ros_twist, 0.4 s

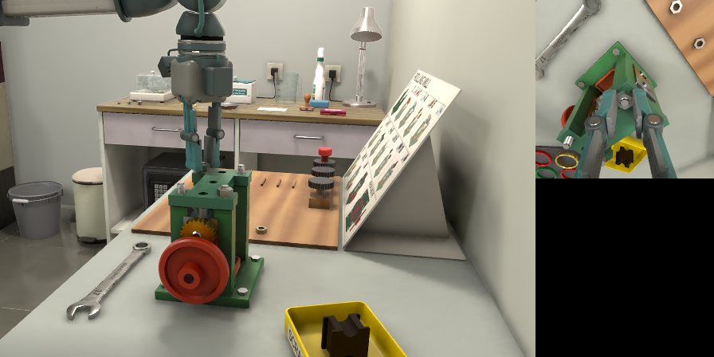R 750 97 164, 0 0 -100, 65 76 0, 17. Base. Camera 931 -569 336, -13 95 -28, 99 14 3

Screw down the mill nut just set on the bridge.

twist: {linear: {x: 0.000, y: 0.000, z: 0.000}, angular: {x: 0.00, y: 0.00, z: -0.23}}
gripper: {position: 0.000}
cmd_vel: {linear: {x: 0.000, y: 0.000}, angular: {z: 0.000}}
